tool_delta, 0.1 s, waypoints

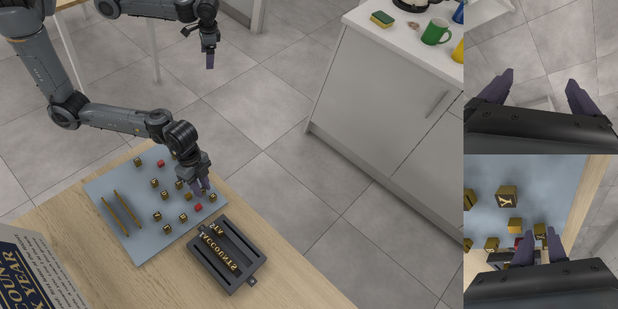R -26 894 522, 27 94 -21, 62 0 79, 25. L -34 858 1102, 0 100 0, -23 0 97, 94. Base. Camera 932, 6 80 59, 100 -7 0

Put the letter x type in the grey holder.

R493501490 L500500499 B500500501
